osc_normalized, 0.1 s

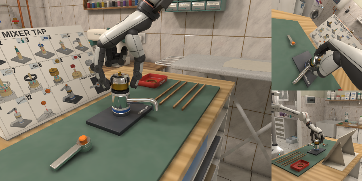R 601 358 121, 0 -1 -100, 73 68 -1, 54, tips 21 29 176, 34 103 178, 9 104 178, -14 57 94, -30 56 84. Camera 181 697 296, 68 -65 -35, -69 -72 -2

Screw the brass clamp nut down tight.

[-0.002, -0.003, 0.002, -0.004, 0.002, 0.143, 0.21, 0.000, 0.000, 0.000, 0.000, 0.000, 0.000, 0.000, 0.000, 0.000, 0.000, 0.000, 0.000, 0.000, 0.000, 0.000]
